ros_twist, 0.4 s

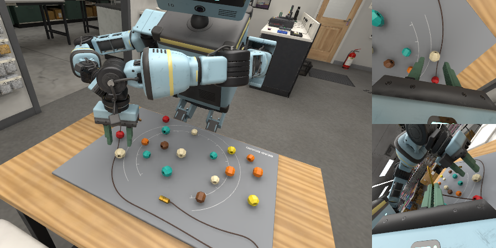R 473 -120 161, 29 96 1, 74 -22 -64, 4. L 591 -35 65, -1 -1 -100, 42 -91 0, 48. Base. Camera 961 307 475, -78 -29 -56, -42 90 11

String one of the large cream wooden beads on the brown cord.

right_twist: {linear: {x: 0.000, y: 0.000, z: 0.000}, angular: {x: 0.00, y: 0.00, z: 0.00}}
right_gripper: {position: 0.000}
left_twist: {linear: {x: 0.006, y: 0.000, z: -0.023}, angular: {x: 0.03, y: 0.02, z: 0.02}}
left_gripper: {position: 0.048}
cmd_vel: {linear: {x: 0.000, y: 0.000}, angular: {z: 0.000}}
